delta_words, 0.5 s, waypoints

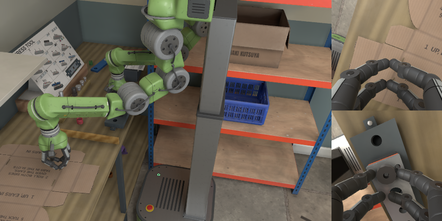R -204 899 1204, 0 100 0, -86 0 52, 31, tips 18 -24 147, 18 23 146, -18 9 142, -18 -10 142. L -364 835 746, 0 100 0, -97 0 -23, 0, tips 18 10 146, 18 -3 146, -18 -6 146, -18 7 146. Base. Camera 985, 2 62 79, 100 -3 0

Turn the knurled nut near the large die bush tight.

R left 19 ccw 64 close 1t500500499i500500500m500513504r500488504 L right 0t500498500i500504499m500503498r500497499 B500500500
